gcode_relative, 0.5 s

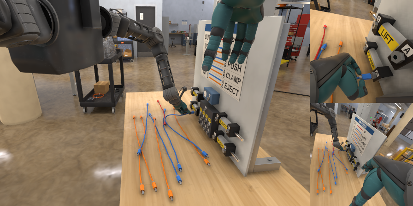R 512 -243 513, -17 7 -98, 39 92 0, 96, tips 15 -12 123, 21 106 124, 4 106 125, -13 107 122. L 441 480 46, 71 0 -70, 33 -88 34, 8, tips 17 -31 106, 18 -63 108, 6 -43 74, -10 -40 66. Base. Camera 478 -629 575, -22 90 -38, 97 24 0

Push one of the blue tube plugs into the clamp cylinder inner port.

T2 G91 G1 X0.2 Y0.4 Z-2.9 A0.0 B0.0 C0.0 S0.0
T2 M100 (thumb) 0.8 -1.5 -1.8
T2 M100 (index) 1.8 5.4 -3.1
